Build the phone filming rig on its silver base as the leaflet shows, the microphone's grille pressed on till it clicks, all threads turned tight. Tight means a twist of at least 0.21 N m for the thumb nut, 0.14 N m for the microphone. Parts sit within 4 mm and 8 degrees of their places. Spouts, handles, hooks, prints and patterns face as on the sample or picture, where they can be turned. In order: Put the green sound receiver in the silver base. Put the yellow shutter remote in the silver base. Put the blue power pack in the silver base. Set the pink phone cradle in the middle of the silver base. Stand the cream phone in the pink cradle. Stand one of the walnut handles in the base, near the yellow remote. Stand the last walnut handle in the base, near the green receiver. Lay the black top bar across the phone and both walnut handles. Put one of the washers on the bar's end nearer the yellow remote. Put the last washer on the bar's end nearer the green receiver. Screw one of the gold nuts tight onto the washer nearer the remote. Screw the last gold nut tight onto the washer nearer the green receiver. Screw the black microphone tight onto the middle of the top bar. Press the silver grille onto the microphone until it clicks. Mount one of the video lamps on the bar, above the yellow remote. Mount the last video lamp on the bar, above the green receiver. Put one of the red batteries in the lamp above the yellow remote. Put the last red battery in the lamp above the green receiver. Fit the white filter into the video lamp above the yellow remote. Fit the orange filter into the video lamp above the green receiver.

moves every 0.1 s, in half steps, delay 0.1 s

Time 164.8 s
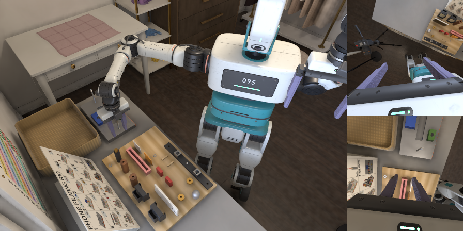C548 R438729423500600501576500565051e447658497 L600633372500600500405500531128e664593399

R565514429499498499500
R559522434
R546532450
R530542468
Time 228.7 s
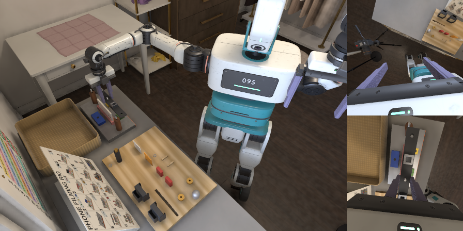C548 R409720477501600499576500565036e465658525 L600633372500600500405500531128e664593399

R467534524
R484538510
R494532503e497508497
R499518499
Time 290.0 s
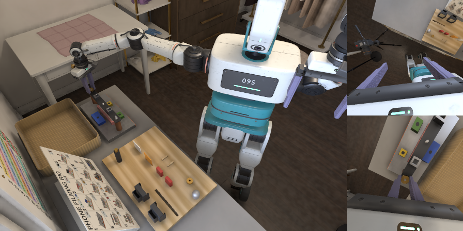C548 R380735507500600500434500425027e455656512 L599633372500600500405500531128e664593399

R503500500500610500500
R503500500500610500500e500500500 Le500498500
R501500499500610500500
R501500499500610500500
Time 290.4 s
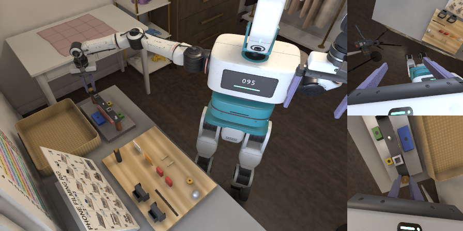C548 R380735507500600500400500499027e455656512 L599633372500600500405500531128e664593399

R501500499500610500500
R500500500500610500500e501500501
R500500500500610500500
R500500500500604500500
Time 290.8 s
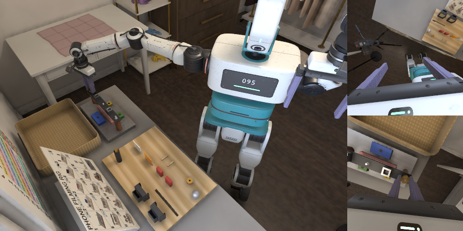C548 R380735507500600500432500574027e454656512 L600633372500600500405500531128e664593399

R500500500500564500500
R500500500500522500500
hold
hold
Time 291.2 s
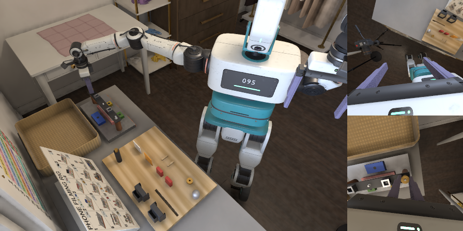C548 R380735507500600500466500594027e454655511 L600633372500600500405500531128e664593399

R500500500500500500510
R500500500500500500509
hold
hold
hold
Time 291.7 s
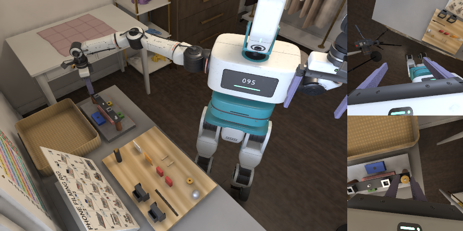C548 R380735507500600500466500594036e454655511 L600633372500600500405500531128e664593399

hold
R500500500500492500500
R500500500500454500500
R500500500500412500500e501508504
R500500500500394500500
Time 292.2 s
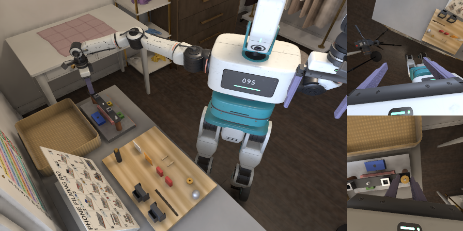C548 R380735507500600500444500583036e454656512 L600633372500600500405500531128e664593399

R500500500500390500500
R500500500500390500500
R500500500500390500500
R500500500500390500500e501506504
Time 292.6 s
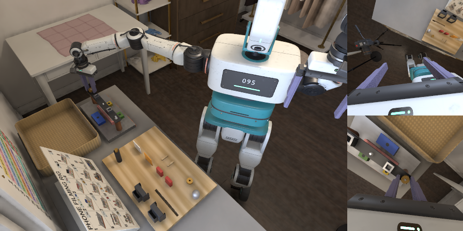C548 R380735507500600500401500515036e454656512 L600633372500600500405500531128e664593399

R500500500500390500500
R500500500500390500500
R500500500500390500500
R500500500500388500500e501506501 Le500498500
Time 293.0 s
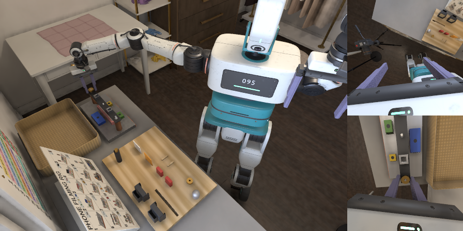C548 R380735507500600500423500436036e455656512 L600633372500600500405500531128e664593399

R500500500500388500500
R500500500500390500500
R500500503500390500500
R500500500500390500500e500506497
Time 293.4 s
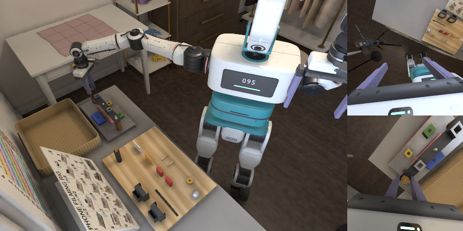C548 R381735507500600500496500400036e455657512 L600633372500600500405500531128e664593399

R500500500500390500500
R500500500500390500500
R500500500500390500500
R499500499500390500500e500506500 Le500498500
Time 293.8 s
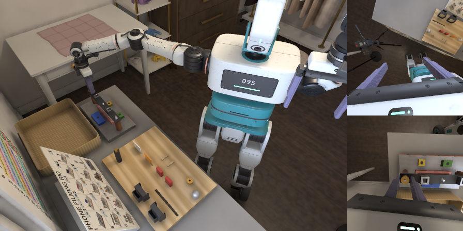C548 R381735507500600500571500430036e455657512 L600633372500600500405500531128e664593399

R499500499500390500500
R500502500499390499500
R501500501500390500500
R500500500500390500500e501504501 Le500498500
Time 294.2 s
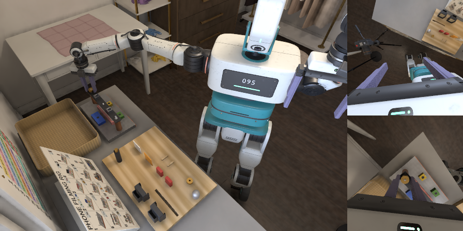C548 R380735507500600500600500506036e455658513 L600633372500600500405500531128e664593399

R500500500500390500500
R500500500500390500500
R500500500500398500500
R500500500500436500500
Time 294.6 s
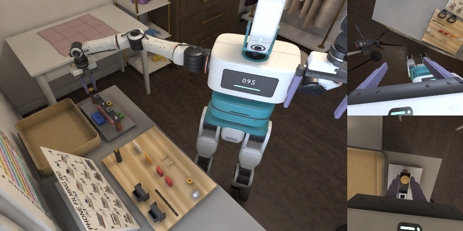C548 R380735507500600500563500578036e455658513 L600633372500600500405500531128e664593399

R500500500
R500500500500496500500
hold
hold
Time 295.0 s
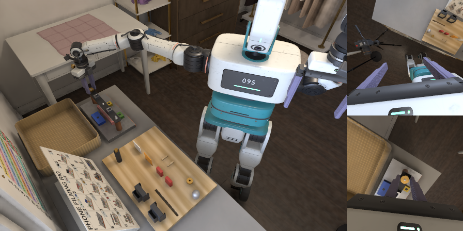C548 R380735507500600500547500589036e455658513 L600633372500600500405500531128e664593399

R500500500500502500486
hold
hold
hold
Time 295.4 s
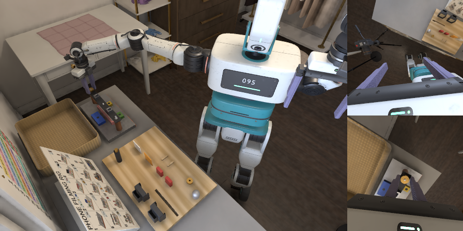C548 R380735507500600500547500588036e455658513 L600633372500600500405500531128e664593399

hold
hold
R501500501501506499500e500508497
R501500501501546499493
